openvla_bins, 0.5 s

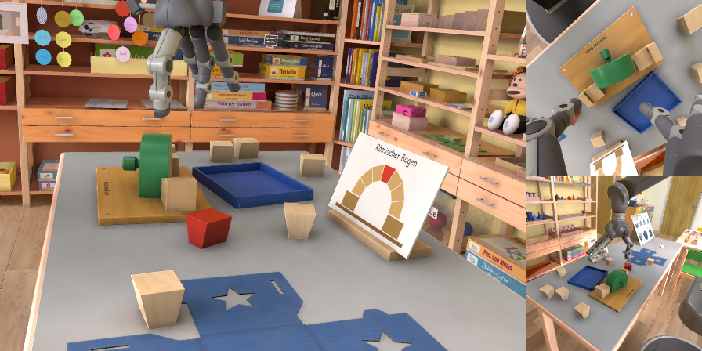R -126 -124 884, -7 96 28, 37 -23 90, 97, tips 0 -67 176, 30 125 157, 0 53 178, -30 125 157. Base. Camera 1041, 7 -96 -28

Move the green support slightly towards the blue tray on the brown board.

114 128 130 123 197 147 126 128 139 129 128 128 128 128 128 128 128 128 128 128 128 128
